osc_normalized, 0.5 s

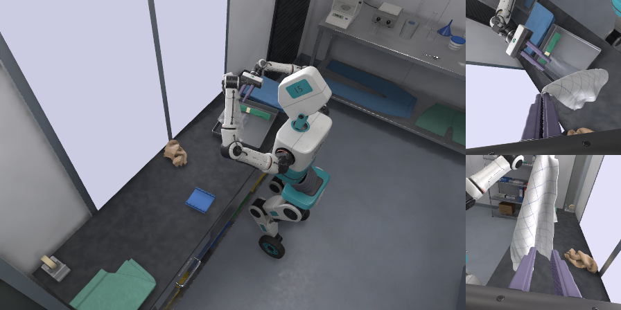R 468 -25 343, -10 91 -39, 99 11 0, 30. L 432 139 522, 35 -53 -77, -71 39 -59, 2. Base. Camera -290 1231 1639, 33 -53 -78, -81 -58 6

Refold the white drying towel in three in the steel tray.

[0.018, 0.031, 0.010, -0.015, 0.000, 0.050, 0.54, -0.049, -0.040, -0.011, 0.081, -0.118, -0.366, 0.92, 0.000, 0.000, 0.000]
